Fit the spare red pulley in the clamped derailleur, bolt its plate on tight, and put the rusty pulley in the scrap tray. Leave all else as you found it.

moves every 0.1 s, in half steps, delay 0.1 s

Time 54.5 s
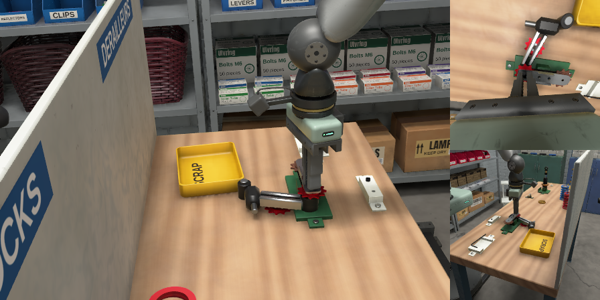C527 R527621451500600500460500592007e593500451

R500500500500392500500
R500500500500392500500
R500500500500394500500
R500500500500394500500
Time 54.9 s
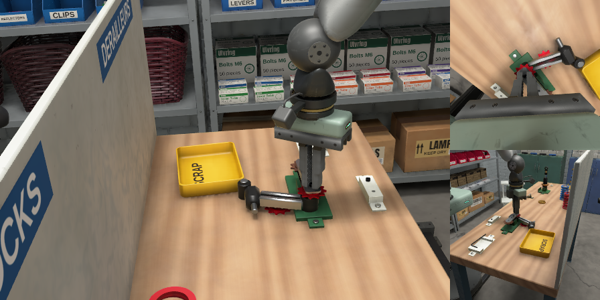C527 R527621451500600500406500533007e592499458

R500500500500392500500
R500500500500392500500
R500500500500392500500
R500500500500394500500e494504539
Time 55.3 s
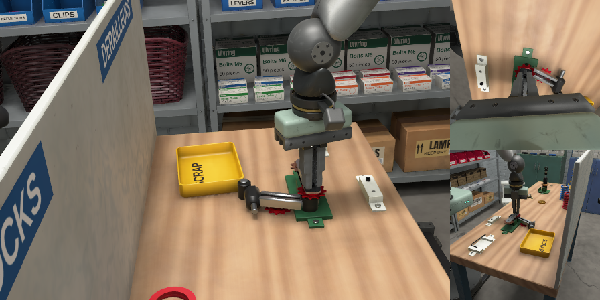C527 R527621451500600500412500453007e591499464

R500500500500394500500
R500500500500392500500
R500500500500392500500
R500500500500394500500
